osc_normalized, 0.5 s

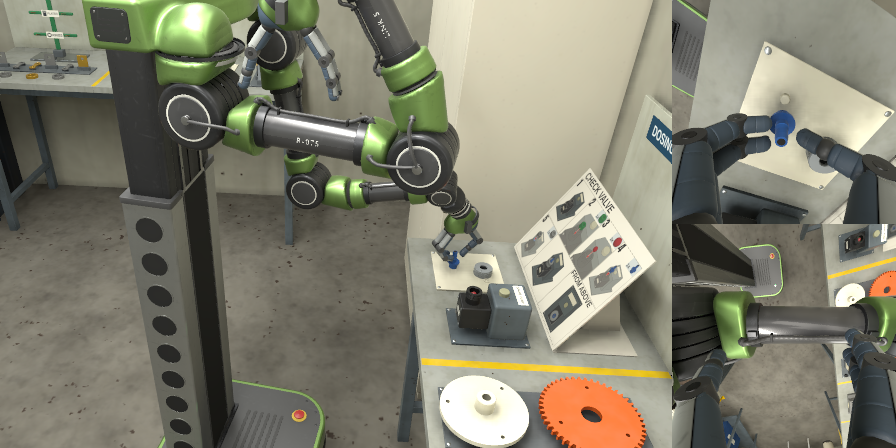R 237 -244 1490, 0 0 -100, 100 0 0, 126, tips 0 -75 146, 12 74 147, -12 74 147. L 560 228 888, 0 0 -100, 87 49 0, 23, tips 0 21 129, 12 -20 130, -12 -20 130. Base. Camera 481 -1117 1802, -15 83 -53, 98 20 3

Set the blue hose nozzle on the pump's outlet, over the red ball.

[0.000, 0.000, 0.000, 0.000, 0.000, 0.000, -1.00, 0.000, 0.000, 0.000, 0.000, 0.000, 0.000, 0.000, 0.000, 0.000, 0.006, -0.001, -0.029, 0.000, 0.000, 0.000, 0.63, 0.000, 0.000, 0.000, 0.000, 0.000, 0.000, 0.000, 0.000, 0.000, 0.000, 0.000, 0.000]
